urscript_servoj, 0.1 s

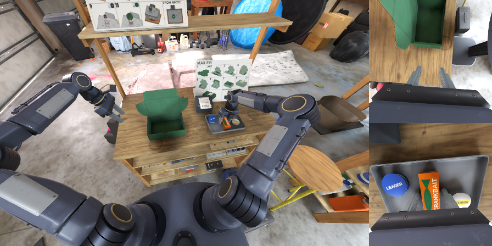R joints 42 46 34 81 -50 62 8, 518 -396 896, 0 1 -100, -1 -100 -1, 58. L joints 40 45 67 77 -41 84 -67, 526 222 1081, 0 -34 -94, -100 1 0, 46. Torso joints 554. Base. Head -12 52. Camera 47 -15 1561, 61 -12 -79, -20 -98 0
servoj([0.7309, 0.8105, 0.5867, 1.4067, -0.8662, 1.0773, 0.1413]) # right
rq_move(120) # right
servoj([0.7058, 0.7789, 1.1733, 1.3398, -0.7076, 1.4708, -1.1632]) # left
rq_move(148) # left
set_torso([0.554])
set_base([0.000, 0.000, 0.0000])
set_head([-0.2017, 0.9018])

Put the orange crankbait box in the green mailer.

servoj([0.7336, 0.8054, 0.5868, 1.4155, -0.8684, 1.0668, 0.1446]) # right
rq_move(176) # right
set_base([0.000, 0.000, 0.0001])
